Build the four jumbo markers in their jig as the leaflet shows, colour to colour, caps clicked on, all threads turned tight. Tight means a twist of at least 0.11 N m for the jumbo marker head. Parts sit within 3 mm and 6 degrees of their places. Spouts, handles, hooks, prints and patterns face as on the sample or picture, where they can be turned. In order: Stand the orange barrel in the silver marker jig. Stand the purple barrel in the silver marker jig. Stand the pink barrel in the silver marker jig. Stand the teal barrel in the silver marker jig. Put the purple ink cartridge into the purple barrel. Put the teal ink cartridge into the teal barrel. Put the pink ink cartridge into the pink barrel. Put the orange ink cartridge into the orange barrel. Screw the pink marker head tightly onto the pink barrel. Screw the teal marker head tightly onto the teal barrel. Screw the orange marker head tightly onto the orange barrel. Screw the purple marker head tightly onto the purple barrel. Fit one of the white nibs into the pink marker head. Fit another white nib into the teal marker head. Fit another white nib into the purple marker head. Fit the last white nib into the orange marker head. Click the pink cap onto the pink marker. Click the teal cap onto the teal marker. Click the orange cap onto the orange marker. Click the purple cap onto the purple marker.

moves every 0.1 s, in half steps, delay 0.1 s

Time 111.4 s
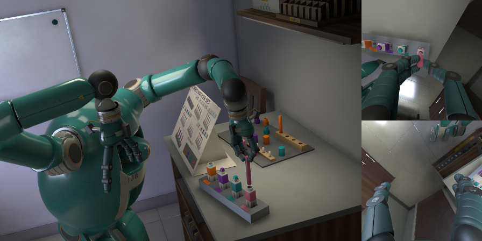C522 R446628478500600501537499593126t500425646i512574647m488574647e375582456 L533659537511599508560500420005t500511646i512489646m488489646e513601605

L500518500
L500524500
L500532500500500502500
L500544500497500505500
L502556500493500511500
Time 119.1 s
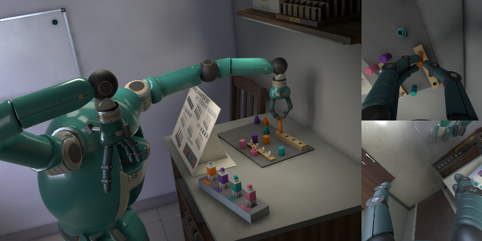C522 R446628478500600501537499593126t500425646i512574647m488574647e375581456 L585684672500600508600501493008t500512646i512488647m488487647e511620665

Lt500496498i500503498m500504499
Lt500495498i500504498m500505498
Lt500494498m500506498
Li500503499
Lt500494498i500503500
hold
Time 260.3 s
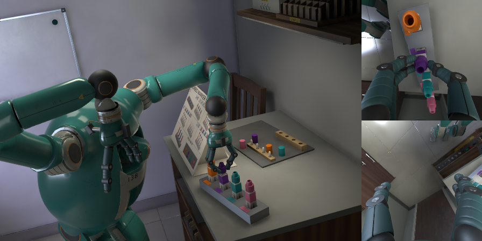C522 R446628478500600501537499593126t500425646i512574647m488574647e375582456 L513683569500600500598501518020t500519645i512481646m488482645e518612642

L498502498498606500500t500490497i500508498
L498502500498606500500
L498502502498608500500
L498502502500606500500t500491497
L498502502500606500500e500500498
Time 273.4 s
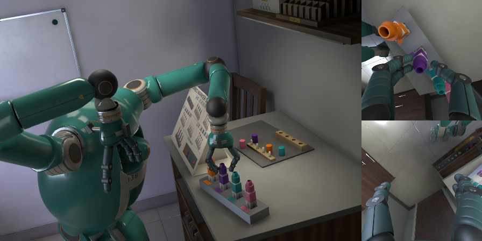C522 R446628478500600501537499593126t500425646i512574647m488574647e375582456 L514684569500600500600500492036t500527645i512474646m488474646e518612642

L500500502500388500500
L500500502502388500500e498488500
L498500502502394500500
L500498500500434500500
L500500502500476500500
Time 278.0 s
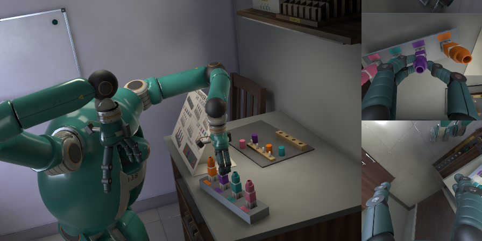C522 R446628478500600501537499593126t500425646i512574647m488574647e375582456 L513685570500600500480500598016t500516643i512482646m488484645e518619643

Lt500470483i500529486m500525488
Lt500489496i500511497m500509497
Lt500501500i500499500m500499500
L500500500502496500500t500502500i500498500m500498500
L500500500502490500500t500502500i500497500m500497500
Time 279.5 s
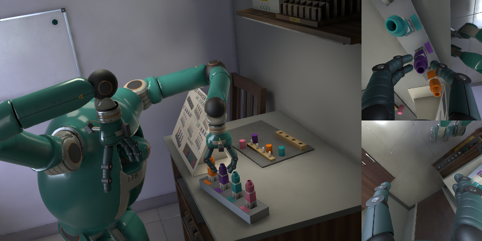C522 R446628478500600501537499593126t500425646i512574647m488574647e375582456 L512684569500600500400500492036t500527645i512474647m488474646e518616643

L500500498502388500500
L500500498502388500500e501490496
L502500498500388500500
L502500498500386498500
L502498500502388498500
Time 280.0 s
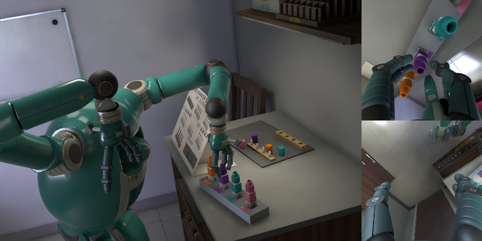C522 R446628478500600501537499593126t500425646i512574647m488574647e376582456 L513684569500600500456500410036t500527645i512474647m488474646e519616642

L502502500502388500500
L502502500500388500500e498492500
L502500500500386500500
L502498500500386500500
L502502500502394500500
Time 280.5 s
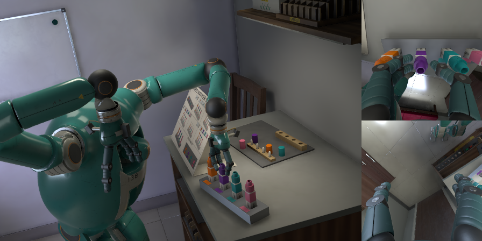C522 R446628478500600501537499593126t500425646i512574647m488574647e375582456 L513684569500600500555500417036t500527645i512474647m488474646e518614642

L500500500502434500500
L500500500500476500500
hold
hold
L498498500t500496500i500504500m500504500
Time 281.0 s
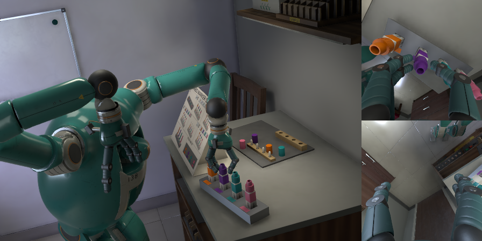C522 R446628478500600501537499593126t500425646i512574647m488574647e375582456 L513684569500600500584500445036t500527645i512474647m488474646e518614642

L498496500t500489500i500512500m500511500
Lt500489497i500509498m500508498
L500500500500502500500t500498500i500502500m500502500
L500500500500508500500t500493498i500506498m500505499
L500500498500514500500t500476489i500520492m500519493
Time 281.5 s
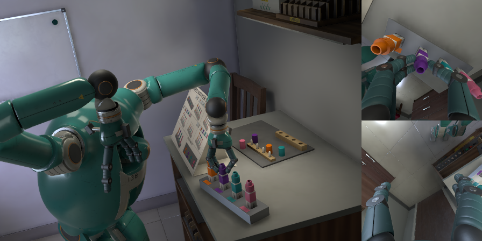C522 R446628478500600501537499593126t500425646i512574647m488574647e375582456 L513684569500600500583500444022t500520645i512480646m488481646e518614642

L500500498500524500500t500462477i500532485m500531485
L500500500500538500500t500459472i500535482m500534482e500494500
L498500500500568500500
L498500500498596500500t500461473
L498500500498610500500t500462474
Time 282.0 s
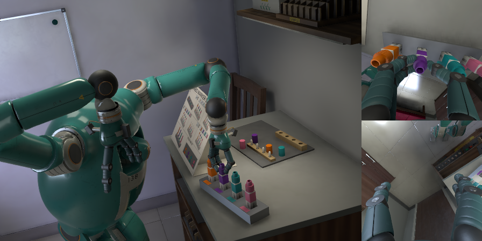C522 R446628478500600501537499593126t500425646i512574647m488574647e376582456 L513684569500600500553501415017t500516644i512482646m488483646e518614641

L498502500498614500500e500504500
L498502500500614500500
L498502500500612500500
L498502500498612502500
L498502502498614502500e499502504
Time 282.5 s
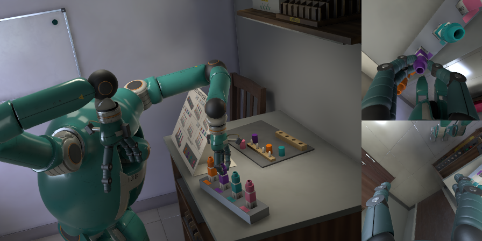C522 R446628478500600501537499593126t500425646i512574647m488574647e376582456 L513684569500600501453501412017t500516644i512482646m488483646e519616641

L500502502498612500500
L498500502498608500500
L498502502500586502500
L500502500500558502500
L500500500500532502500
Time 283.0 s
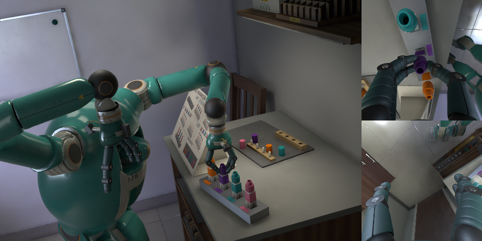C522 R446628478500600501537499593126t500425646i512574647m488574647e376582456 L512684569500600500402500482017t500516644i512482646m488483646e519617642

hold
hold
L500502500500500500500
hold
hold
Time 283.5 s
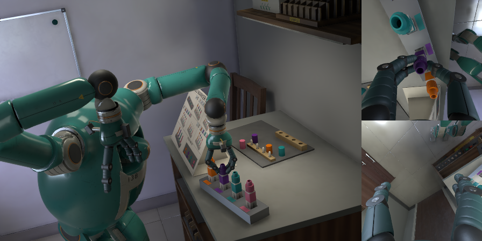C522 R446628478500600501537499593126t500425646i512574647m488574647e375582456 L512685569500600500400500491017t500516644i512482646m488483646e519617642

L500500500500522502500
L500500502500542502500
L500500502500544500500e500496502
L500500500500538500500
L500500500500538502500
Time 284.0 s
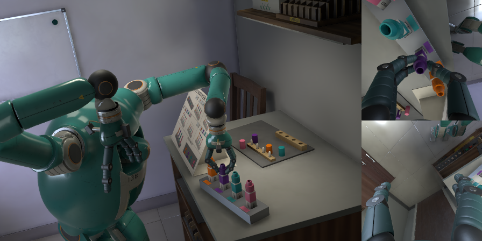C522 R446628478500600501537499593126t500425646i512574647m488574647e376582456 L512684569501600500401500516017t500516644i512483646m488483646e519617642

L500500500500536502500
L498502500500522502500i500536481
Lt500462475m500530483
hold
L498502498500502500500t500463476i500535481m500529484
hold
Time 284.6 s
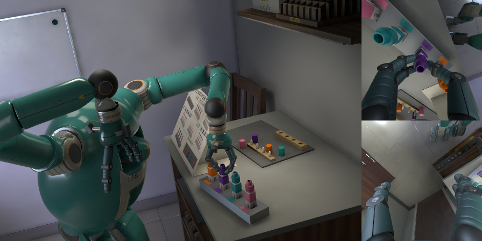C522 R446628478500600501537499593126t500425646i512574647m488574647e376582456 L513684570500600500406500534016t500516644i512482646m488485645e519617643

Lt500464477i500534482m500528485
L498502498500502502500
L498502500500510502500
L498502500500516502500
L498502498500520502500
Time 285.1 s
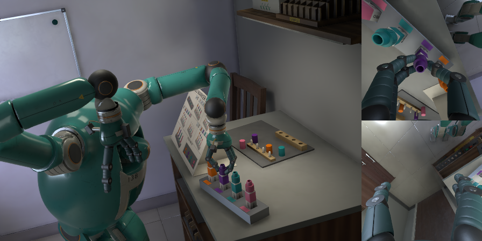C522 R446628478500600501537499593126t500425646i512574647m488574647e376582456 L513684570501600500408500539016t500516644i512481646m488486645e519617643

L498502498500520502500
hold
hold
hold
L497500497t500480491i500520493m500514494
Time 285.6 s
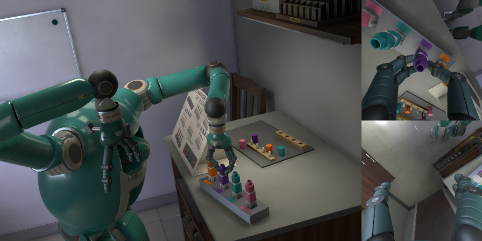C522 R446628478500600501537499593126t500425646i512574647m488574647e376582456 L513684570500600500412500547016t500516644i512480646m488487645e518618643

L497498497t500501500i500501500m500499500
Lt500502500i500499500m500498500
L498494498t500503500i500499500m500496500
L500480498t500503500i500498500m500495501
L503466503t500506500i500496499m500490500
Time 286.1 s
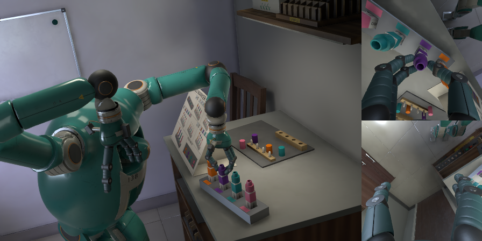C522 R446628478500600501537499593126t500425646i512574647m488574647e375582456 L512683570500600500412500548022t500520644i512477647m488484645e519617643

L525466526500488500500t500506501m500489501
L548478554500476500500m500493501e484480554
L564494572500470500500t500503501i500499500e479486567
L571506579500468500500
L574516582500468500500
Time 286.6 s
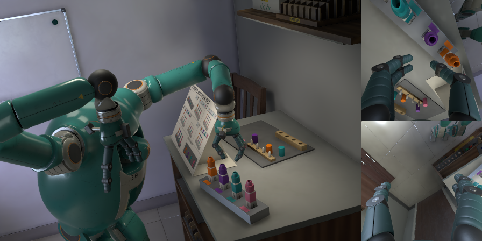C522 R446628478500600501537499593126t500425646i512574647m488574647e375582456 L523678581500600500405500532035t500526645i512474646m488474647e515613653

L574520582500468498500
L574522580502466498500
L572522580502466498500
L572522580500468498500
L572522582500468500500e483500529
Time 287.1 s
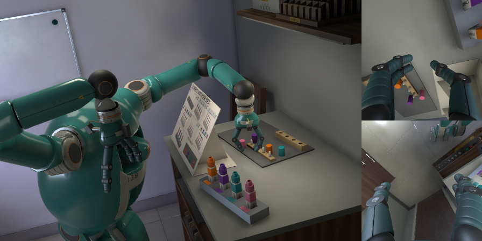C522 R446628478500600501537499593126t500425646i512574647m488574647e375582456 L542683603500600500400500502036t500527645i512474646m488474647e509615667

L572524580500466500500
L571526575500468498500
L561532567502472498500
L548532554502476498500
L528528531500484498500
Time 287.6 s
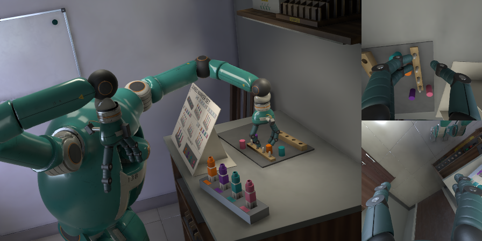C522 R446628478500600501537499593126t500425646i512574647m488574647e376582456 L560690624500600501404500473036t500527645i512474646m488474647e507617672

L513524515500492498500
L505516505
L500510500500498500500
L498506500
L500504500
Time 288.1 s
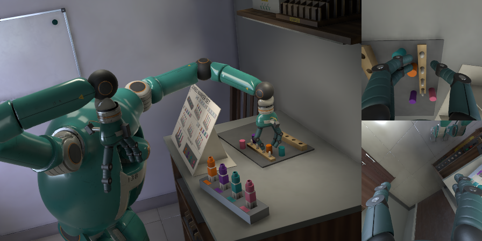C522 R446628478500600501537499593126t500425646i512574647m488574647e375582456 L563695627500600501406501467036t500527645i512474646m488474647e507620672

hold
hold
hold
L498512500t500495500i500504500m500505500
L500524498
L500530498t500495500i500504500m500505500
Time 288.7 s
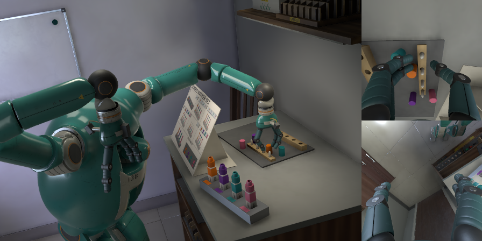C522 R446628478500600501537499593126t500425646i512574647m488574647e376582456 L563697627500600501406501467032t500524645i512475646m488476647e507620672

L500526500t500495500i500504500m500505500
L500518500i500504500m500505500
L500510500i500504500
Lt500497499i500502500m500502499
Lt500490496i500507498m500508497
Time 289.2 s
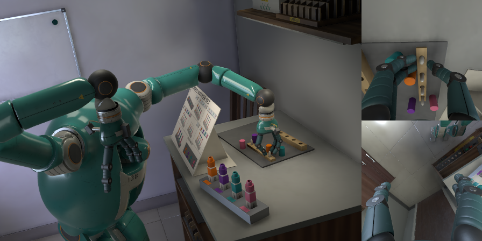C522 R446628478500600501537499593126t500425646i512574647m488574647e376582456 L563702627500600501406500467020t500519645i512481646m488483647e508623671

Lt500498500i500501500m500502500
Lt500494498i500505499m500505499
Lt500498502i500506501m500492501
Lm500492501
hold
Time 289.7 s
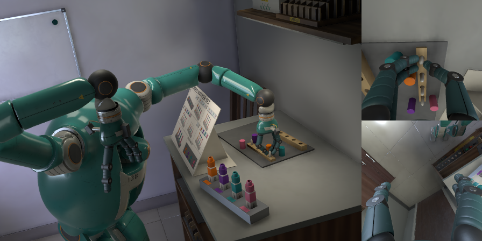C522 R446628478500600501537499593126t500425646i512574647m488574647e376582456 L563702626500600501406501467009t500511644i512488646m488484646e508623671

Li500503500
Lt500499501i500504500
Lt500498501i500504500
Lt500497500i500505499
Lt500496499
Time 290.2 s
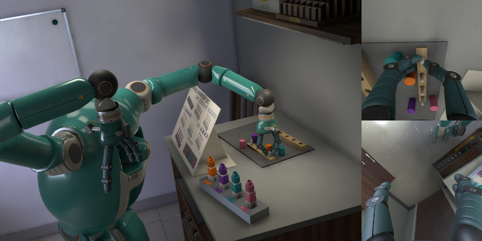C522 R446628478500600501537499593126t500425646i512574647m488574647e376582456 L563702627500600501406501467010t500512647i512490647m488479646e508623671

L500502500t500496498i500504498
Lt500496497i500504497
hold
hold
hold
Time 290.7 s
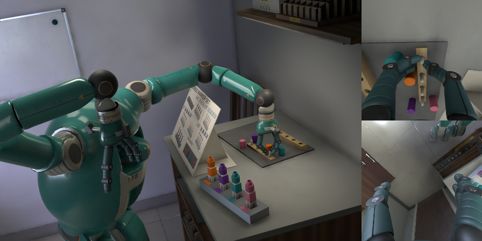C522 R446628478500600501537499593126t500425646i512574647m488574647e376582456 L563702627500600501406501467009t500510645i512490646m488479646e508623671

L500484498
L497466493500496500500
L489452469500486500500
L477452439500476500500
L471454420500468500500e515478470
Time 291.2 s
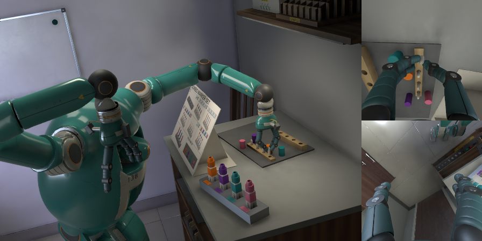C522 R446628478500600501537499593126t500425646i512574647m488574647e376582456 L561695622500600501408501461009t500510645i512490646m488479646e508621671

L467456411500466500500
L466460404500466502500
L464466404500466502500
L464466404500466502500
L464466404500466500500
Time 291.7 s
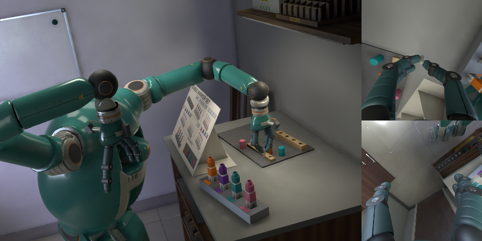C522 R446628478500600501537499593126t500425646i512574647m488574647e376582456 L552684597500600501425501434009t500510645i512490646m488479646e513617661

L464466402500464500500
L464466402500464500500e518484426
L464466404500466500500e515482425
L464466404500466500500e509480422
L464466404500466500500
